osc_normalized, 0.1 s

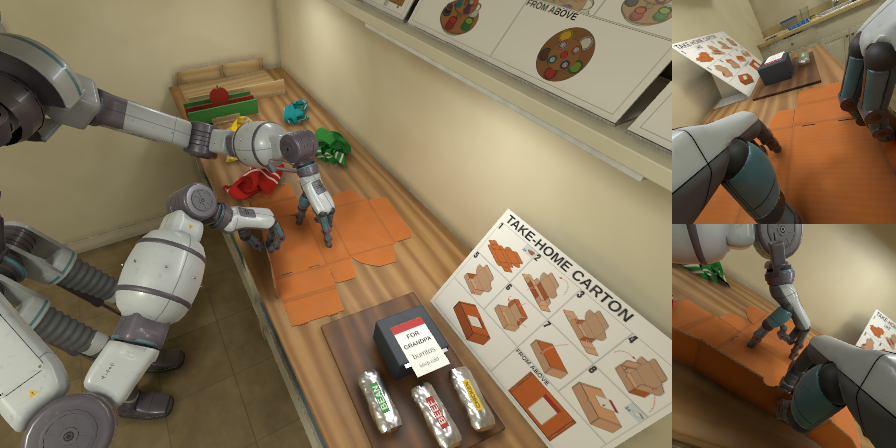R 609 -25 918, 11 3 -99, 95 28 12, 0, tips 22 48 151, 29 67 153, 6 68 153. L 742 61 880, -12 -11 -99, -67 75 0, 75, tips 22 8 153, 22 -121 155, 9 -54 85. Base. Camera 748 -696 1659, 5 71 -70, 100 -6 2

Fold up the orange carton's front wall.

[0.007, 0.000, -0.003, 0.000, 0.000, 0.000, 1.00, 0.003, 0.007, -0.004, 0.000, 0.000, 0.000, 0.000, 0.000, 0.000, 0.000, 0.000, 0.000, 0.000, 0.000, 0.000, 0.00, 0.000, -0.006, -0.001, 0.000, 0.006, 0.000, 0.000, 0.000, 0.000, 0.000, 0.000, 0.000]
